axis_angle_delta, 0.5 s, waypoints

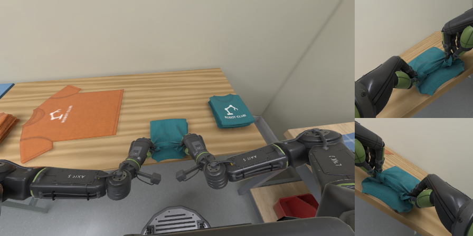R 399 -61 40, 42 23 -88, 88 14 46, 1, tips 15 36 126, 22 51 126, 4 52 126, -12 47 122, -28 49 109. L 395 75 42, 42 -24 -88, -88 13 -45, 0, tips 15 -39 125, 22 -52 126, 4 -51 126, -13 -47 121, -28 -49 109. Base. Head -5 50. Camera 99 -7 593, 64 -6 -77, -9 -100 0

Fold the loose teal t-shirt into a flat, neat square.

right position: -0.3 -0.1 -0.2; rotation: -0.37 0.85 0.38 6.0; gripper: 4.2; thumb: 0.0 -1.8 -0.2; index: -0.1 2.5 0.0; middle: 0.0 2.2 -0.2; ring: 0.0 2.8 0.0; little: 0.0 2.6 0.0
left position: -0.3 0.1 -0.2; rotation: 0.37 0.84 -0.39 5.9; gripper: 4.2; thumb: 0.0 2.1 -0.1; index: -0.1 -2.3 -0.1; middle: 0.0 -2.3 -0.1; ring: 0.0 -2.7 0.0; little: 0.0 -2.7 0.0
head: -0.1 0.0
